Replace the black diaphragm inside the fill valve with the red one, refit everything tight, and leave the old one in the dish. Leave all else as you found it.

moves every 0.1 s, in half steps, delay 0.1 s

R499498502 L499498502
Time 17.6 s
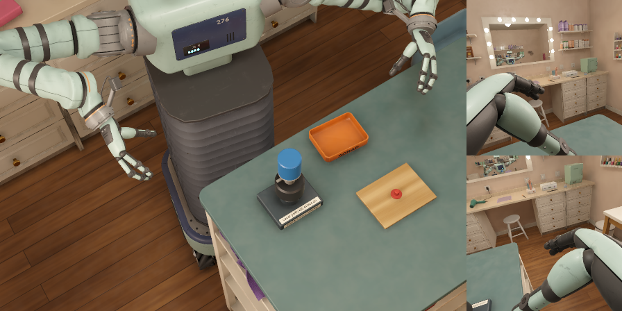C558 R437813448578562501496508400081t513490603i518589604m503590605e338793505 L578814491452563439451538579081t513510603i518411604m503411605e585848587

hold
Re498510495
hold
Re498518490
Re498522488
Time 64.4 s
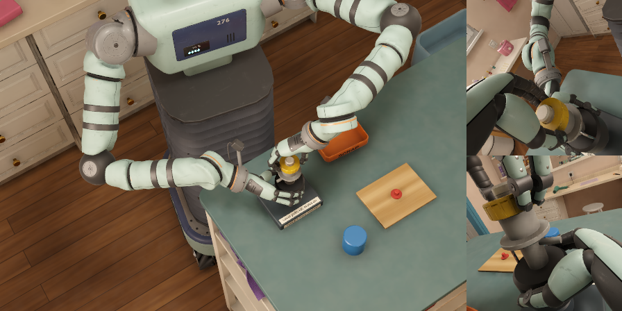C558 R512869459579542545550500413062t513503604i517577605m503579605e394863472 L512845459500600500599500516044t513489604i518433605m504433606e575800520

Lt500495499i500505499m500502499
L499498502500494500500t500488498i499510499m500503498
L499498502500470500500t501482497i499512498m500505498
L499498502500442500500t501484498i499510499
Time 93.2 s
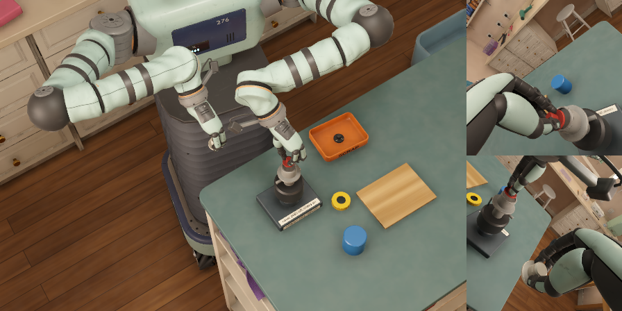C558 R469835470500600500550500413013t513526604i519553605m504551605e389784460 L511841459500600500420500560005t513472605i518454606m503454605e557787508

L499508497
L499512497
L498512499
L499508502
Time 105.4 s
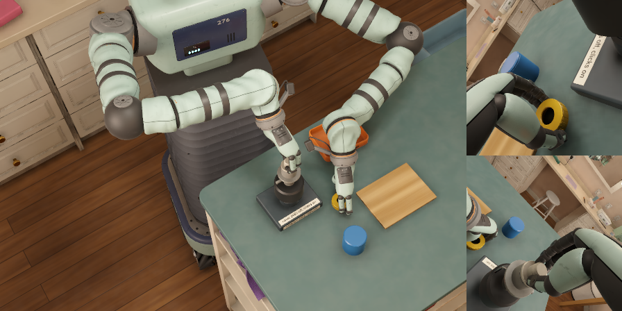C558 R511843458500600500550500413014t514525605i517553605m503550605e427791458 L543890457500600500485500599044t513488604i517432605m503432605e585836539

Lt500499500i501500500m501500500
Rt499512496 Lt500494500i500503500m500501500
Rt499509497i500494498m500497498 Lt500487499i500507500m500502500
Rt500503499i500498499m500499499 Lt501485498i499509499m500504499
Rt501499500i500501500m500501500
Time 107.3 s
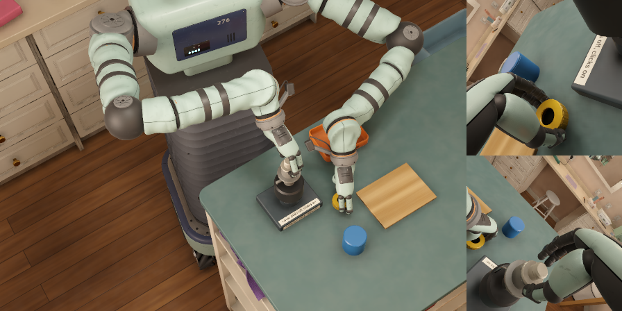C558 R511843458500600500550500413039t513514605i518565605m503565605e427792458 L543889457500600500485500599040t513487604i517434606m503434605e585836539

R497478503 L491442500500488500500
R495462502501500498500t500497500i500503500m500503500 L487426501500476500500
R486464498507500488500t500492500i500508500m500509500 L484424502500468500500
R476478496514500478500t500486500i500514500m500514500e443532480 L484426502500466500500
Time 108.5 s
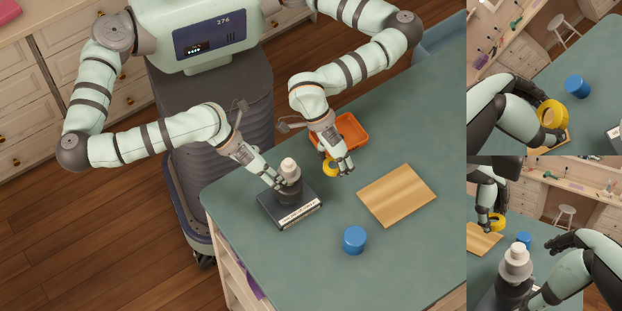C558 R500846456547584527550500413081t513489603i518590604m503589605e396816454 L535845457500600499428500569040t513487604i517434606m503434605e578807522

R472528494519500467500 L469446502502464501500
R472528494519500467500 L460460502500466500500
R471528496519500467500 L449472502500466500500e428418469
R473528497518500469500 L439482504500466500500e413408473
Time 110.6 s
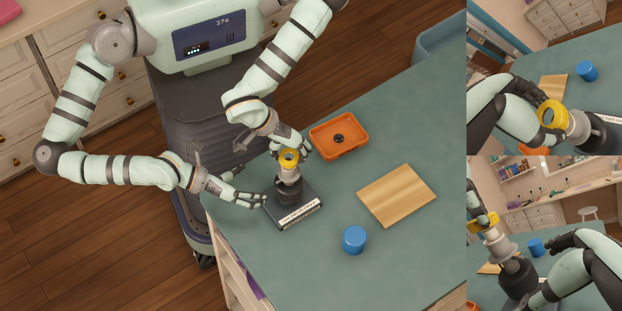C558 R490857453579542545550500413081t513489603i518589604m503589605e372844469 L511837458500600500401500512040t513487604i517434606m503434605e533762511

R513504501
R528512501
R546520500499500502500 L503498503
R558528501
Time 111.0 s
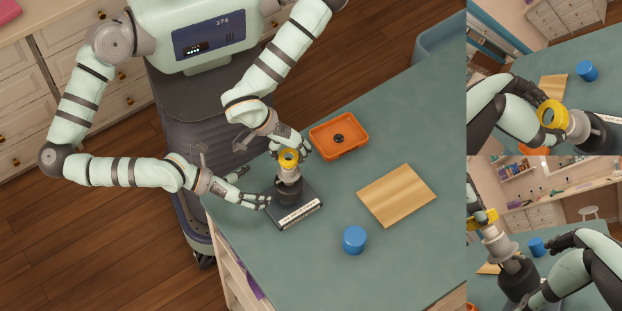C558 R494860453579542545550500413081t513489603i518589604m503589605e374846469 L511837458500600500401500512040t513487604i517434606m503434605e533762511

R558528508
R552524516
R545520522
R540518524t500503501i500497501m501497500
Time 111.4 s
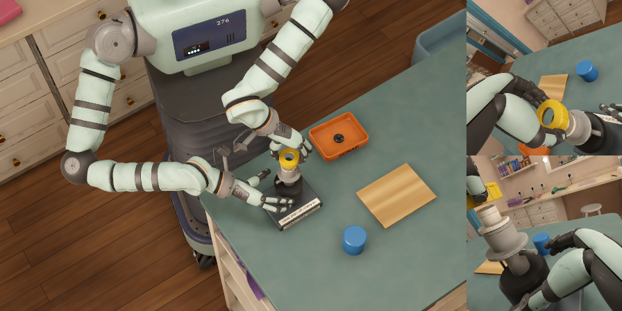C558 R505865454578542546550500414081t513489603i518589604m503589605e386854468 L511838458500600500401500512040t513487604i517434606m503434605e533762511

R529514519t500505501i499495501m501494500
R519508512
R509502508t500505500i500494500m500494500
Rt500506500i500495500m500494500
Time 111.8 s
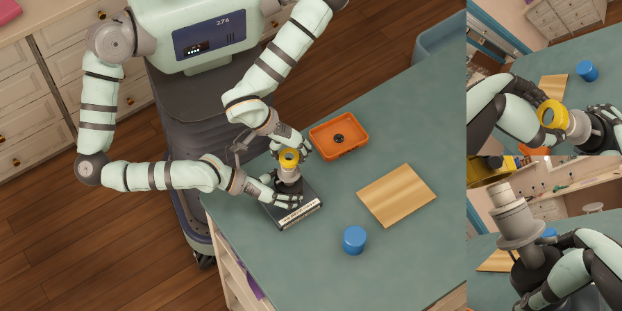C558 R512869458578542545550500413077t513494604i517584605m504584605e393859469 L511838458500600500401500512040t513487604i517434606m503434605e533762511

Rt500506500i500495500m500495500 Lt500486498i501509499
Rt500506500i500495500m500495500
Rt500501500i500499500m500499500
Rt500520500i500488501m500493500
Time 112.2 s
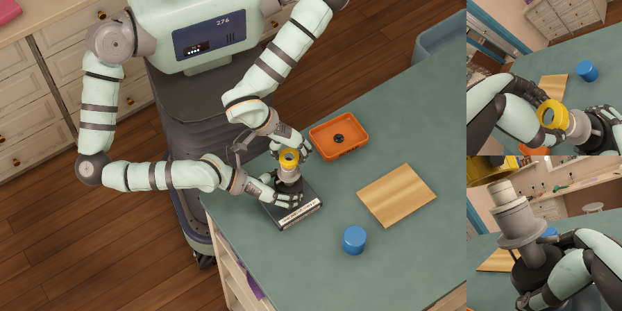C558 R512869458578542545550500413068t513499604i518579605m504580605e393859470 L511838458500600500401500512040t512487604i519435606m503434605e533762511

Rt502540495i499475499m500486499
Rt504554486i499465496m500480498
Rt504552486i499466495 L499498502
Rt504552484i499465494m500479497 L498508504
L498520504e488506493
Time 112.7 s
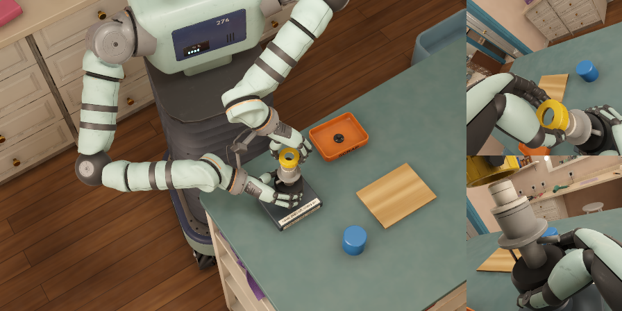C558 R512869458578542545550500413063t513502605i517577605m504579605e393859470 L511838458500600500401500512040t512487604i519435606m503434605e533762511

Ri500464494 L498522504
L499518502
hold
hold
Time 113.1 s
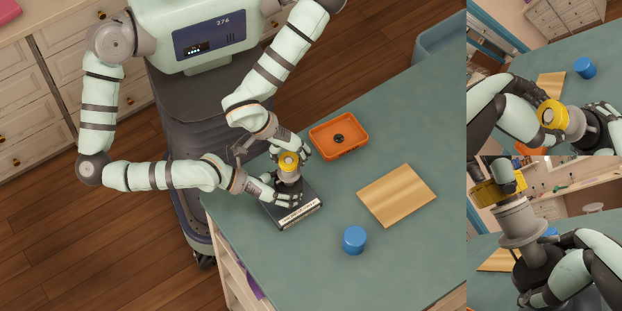C558 R512869458578542545550500413063t513502604i518577605m504579605e393860470 L511842458500600500401500512040t512487604i519435606m503434606e531763510

Lt502486498i499509498
hold
L499498502
hold
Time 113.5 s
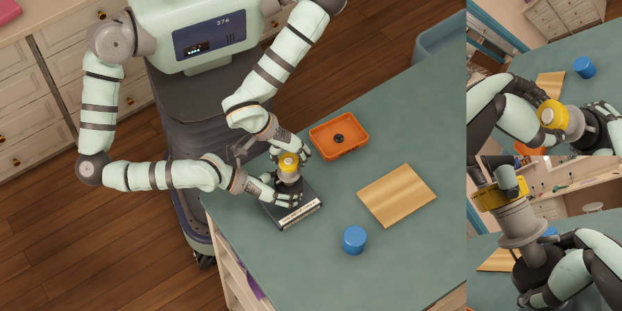C558 R512869458579542545550500413063t513502604i518577605m504579605e393860470 L511843458500600500401500512040t512487604i519435605m503434606e531763510

hold
L499498502
hold
hold
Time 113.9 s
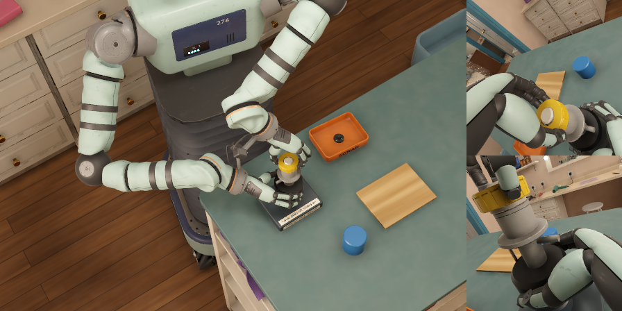C558 R512869458579542545550500413063t513502604i518577605m504579605e393860470 L511843458500600500401500512040t513487604i519435605m503434606e531764510

L500500500e490500498
L500506500e486500496
L502506501e489502495
L502506501e488500497
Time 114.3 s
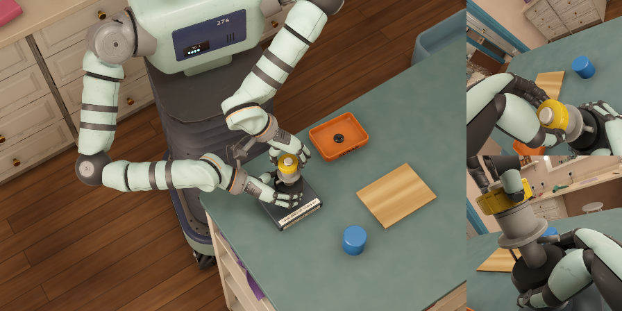C558 R512869458579542545550500413063t513502604i518577605m504579605e393860470 L511844458500600500401500512040t513487604i519435605m503434606e529763510

Le491502496
L498500504
hold
hold
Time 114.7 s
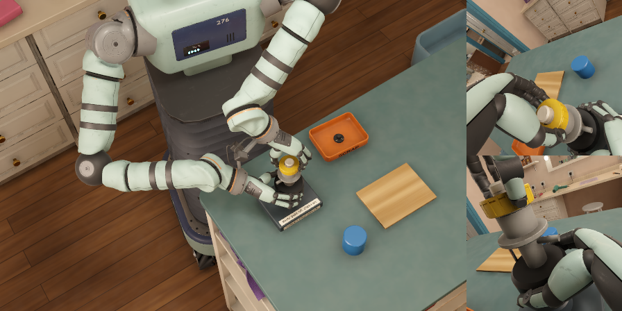C558 R512869458578542545550500413063t513503604i518577605m504579605e393859470 L511845457500600500401500512040t513487605i519434605m503434605e528762510

L498500506501520498500t502485498i499510499
L496500505501546498500t502484497i499511499m500506499
L498500506500572500500
L498500506499592502500t500484497i499513498e599524517
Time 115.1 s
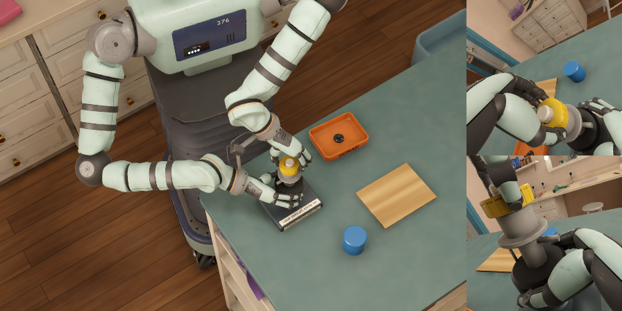C558 R512869458578542545550500413063t513503604i518577605m504579605e393859470 L511845457501600500406500535039t515485604i518433605m503434606e531762511

L497500507499600502500
L497500507500602500500
L497500507500602500500t499485497m501507498
L496500509502602501500
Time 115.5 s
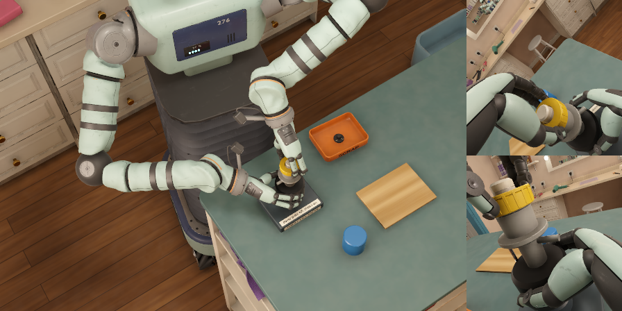C558 R512869458578543545550500413063t513503604i518577605m504579605e393859470 L511845457501600500456500590039t514485604i518433605m502433606e554768516

L498500510502604501500
L498500510499604502500
L499500508499602502500
L499500508500602500500
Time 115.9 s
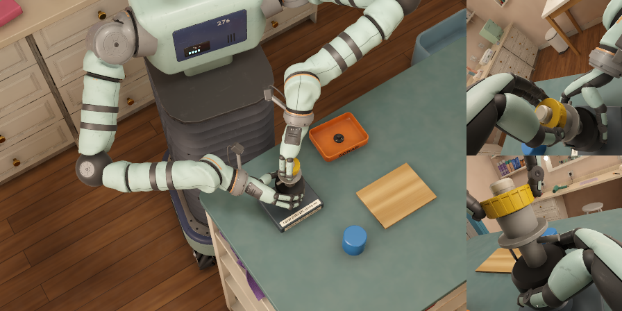C558 R512869458578543545550500413063t513503604i519578605m504580605e393859470 L511845458501600500531499595039t512484604i518432605m503432605e573781525

L499502506500602500500
Rt505550485m500477497 L502502505501602503500
R497496507 L501500507502604501500
L499500506502604501500
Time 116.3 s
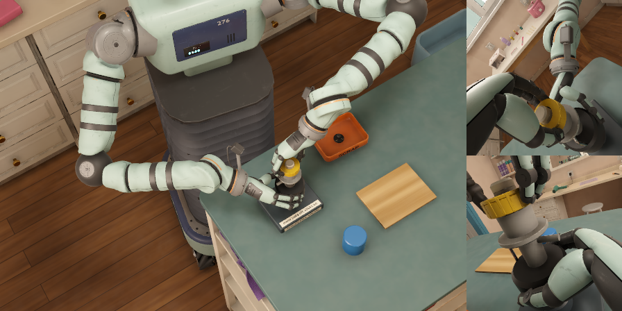C558 R512869457578543545550500413063t513504604i519578605m504580605e393859470 L512845458501600500589499547039t511484604i518433605m503432605e578794525

L499500506502604501500
L499500508500600500500t503489499i500510499m501507499
L499500508500582500500t501496500i500503500m500502500e448536445
L501500507500558500500t500499500i500498500m500498500e458536460
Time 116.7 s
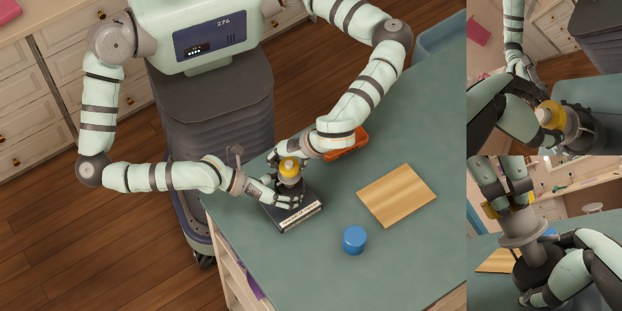C558 R512869457579543545550500413063t513504604i519578605m505580605e393859470 L512845458500600500597500474040t510487604i518435605m503434605e570803514

L501500507500532500500t500499500i500497500m500497500
L499498506500506500500t500500499i500496500m500496500
L497498507500476500500t500501500i500496500m500497500
L495496507500448500500t500504500i500495500m500495500
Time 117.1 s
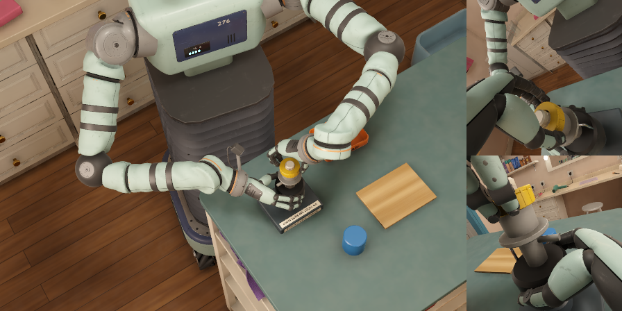C558 R512869457578543545550500413063t513504604i518579605m504580605e393859469 L512845458500600500591500459045t511489604i518432605m503430605e565808509

L498496506500420500500t501505500i500497500m500498500
L498496504500402500500t502504500m501500500
L498496504498396499500t502502500
L498496504498392499500t501500500
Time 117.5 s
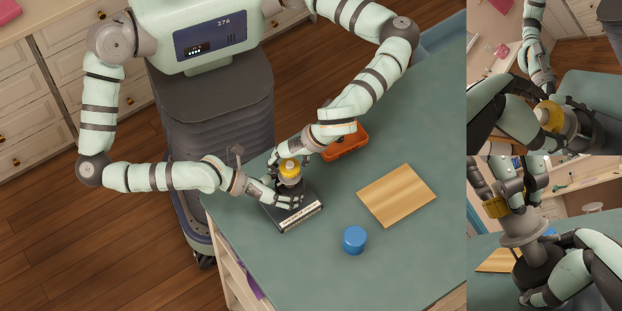C558 R512869457578543545550500413063t513504604i518579605m504580605e393859469 L512846458501600501598499521053t512493604i518428605m503428605e575807518

L498494504497392501500e515440535
L496494505499394502500
L496494505500394500500
L498494504498392499500
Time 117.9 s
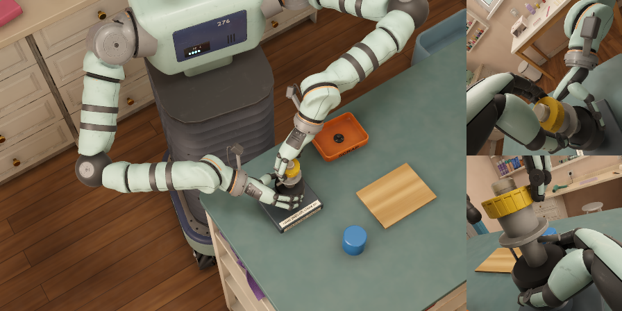C558 R512869457578543545550500413063t513504604i518579605m504580605e393859469 L512846458500600501560499580053t512493604i518428605m504428605e579795527

L499496502498392499500
L497496501498392499500
Rt506550485i498462494 L497496503498392499500i500502500
L498496504501392498500e393428451
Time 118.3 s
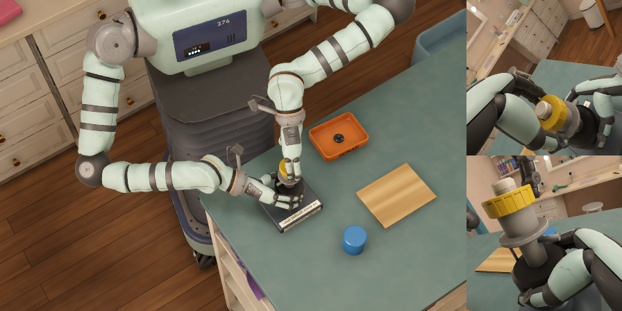C558 R512869457578543545550500413063t513504604i518578605m504580605e393859469 L511846458499600500473499596053t512493604i518427605m504428605e569782520

L498494504501390498500
L498492504500394496500t500497500i499500500m500503500
L498494504500412496500t500495500i500499500m500505500
L498496504501432498500t500495500m500505500
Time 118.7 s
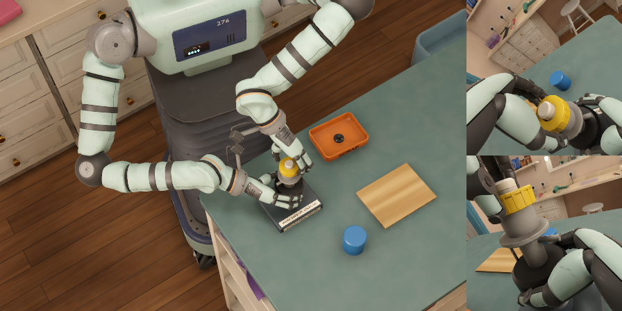C558 R512869458578543545550500413063t513504604i517578605m504580605e393859469 L511845457500600500413500549050t512492604i517429605m504430605e546768512

L498496504500462500500t500495500m500505500e454490491
Lt500496500m500505500
Lt500496500m500502500
Li500503500
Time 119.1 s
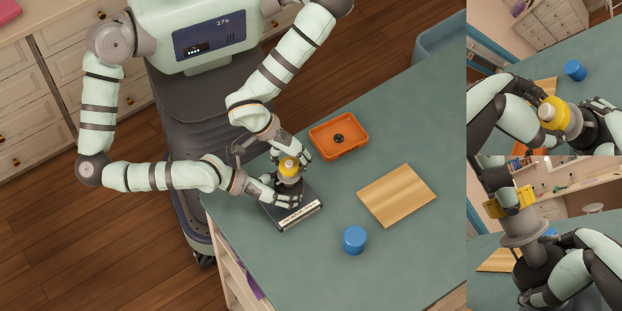C558 R512869458578543545550500413063t513504604i517578605m504580605e393859470 L511845458500600500403500526044t512488604i518428605m504434605e535765510

Lt501490499i500507500m500503499
Lt501484497i500511499m500505498
hold
L503496503t502483497i500509499m500508499
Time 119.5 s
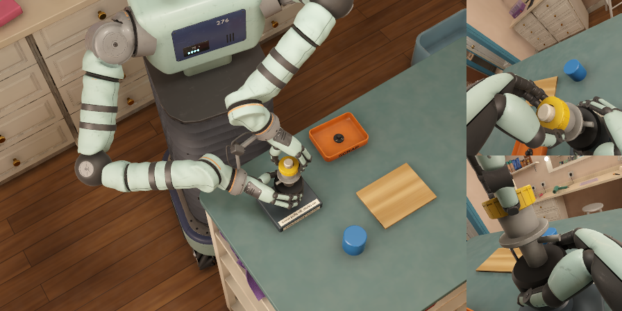C558 R512869458579543545550500413063t513504604i517578605m504580605e393860470 L511845458500600500404500527040t512486604i518432605m504435605e535765510

Lt502483497
Lm500507499
Li499508499
hold
L504496500500514500500
L504496500500538500500
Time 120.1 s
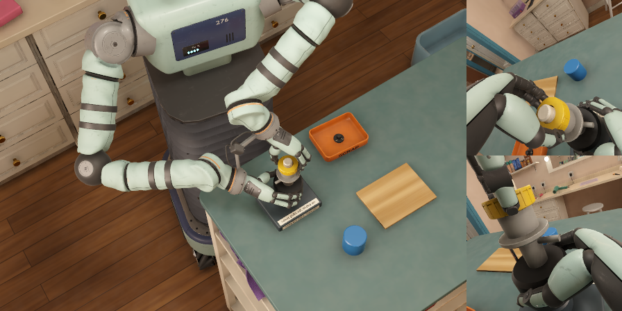C558 R511869458579542545550500413063t513503604i517578605m504579605e393860470 L511845458500600500404500528040t512487604i518433605m503436606e535765510

L504498500500566500500
L503498499500590500500
L503498499500604500500
L503498499500608500500
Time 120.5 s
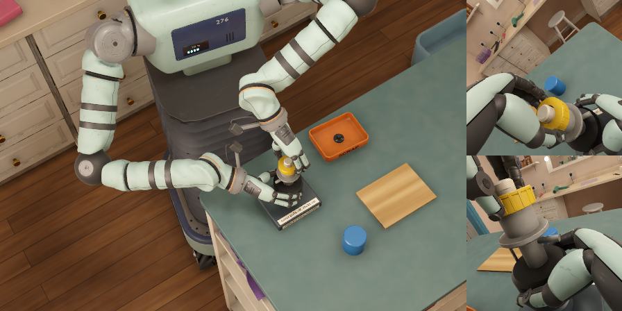C558 R511869459579542545550500413063t514503604i517577605m504579605e393860470 L511845458500600500426500567040t512487604i517433605m503436605e548768513

L501498498499610502500
Rt504552484i500464494m500479496 L499498497499610502500
L499498497499608502500
L499498497499608502500
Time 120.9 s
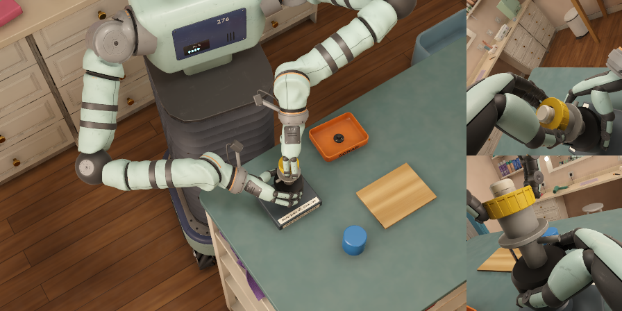C558 R512869459579543545550500413063t513502604i517577605m503578605e393860470 L511845458501600501508499600040t512487604i517434605m503436605e570782522

L497498497499610502500
L498496495499608502500
L495496496499608502500
L494498498499610502500
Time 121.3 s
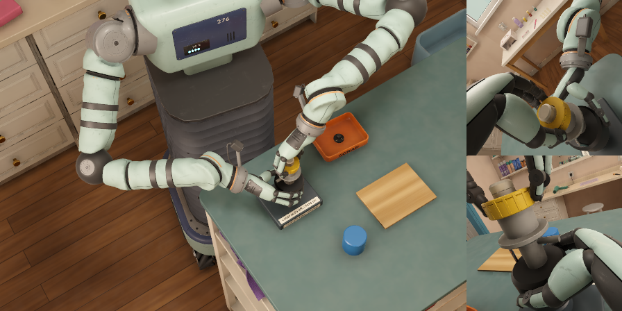C558 R512869459579542545550500413063t513502604i517577605m503578605e393860470 L512845458501600501578498562039t514487605i518434605m503437605e578794526

L494496498499610502500
L494496499499608502500t499481496
L494496499499598502500t499491499i500504500m500502500
L496496500500582500500t500501500i500501500m500501500
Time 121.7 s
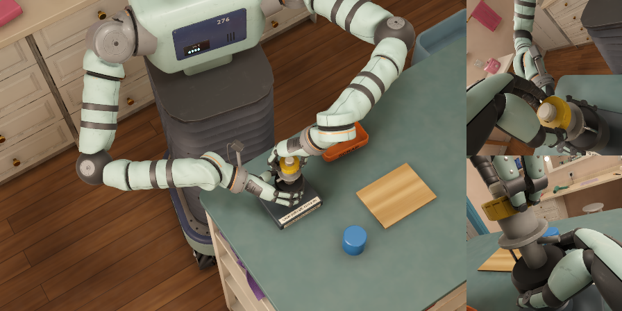C558 R512869459579542545550500413063t513502604i517577605m503578605e393860470 L512845458501600500600499495039t514487605i518433605m503437605e572805515

L497496501500554500500i500499500m500499500
L498498499500524500500t500502500i500499500m500499500
L500498500500492500500t500502500i500498500m500498500
L499498502501462498500t500503500i500498500m500497500
